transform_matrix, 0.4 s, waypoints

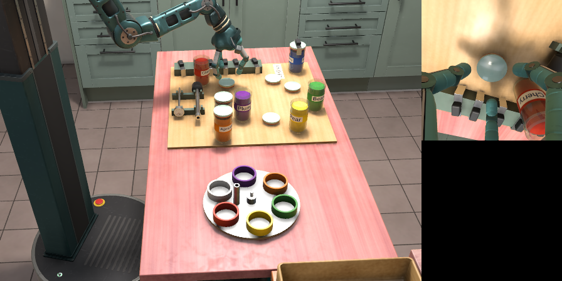R 463 249 69, 1 0 -100, -100 -9 0, 66, tips 0 -41 152, 36 21 152, -36 21 152. Base. Camera 757 -1255 962, -18 77 -61, 98 22 -2
matrix: 0.089 -0.996 0.005 0.463 -0.996 -0.089 -0.004 0.249 0.004 -0.005 -1.000 0.069; gripper: 0.066; thumb: 0.000 -0.041 0.152; index: 0.036 0.021 0.152; middle: -0.036 0.021 0.152
base: 0.000 0.000 0.000

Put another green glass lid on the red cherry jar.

matrix: 0.088 -0.996 0.000 0.464 -0.996 -0.088 0.000 0.247 0.000 0.000 -1.000 0.025; gripper: 0.067
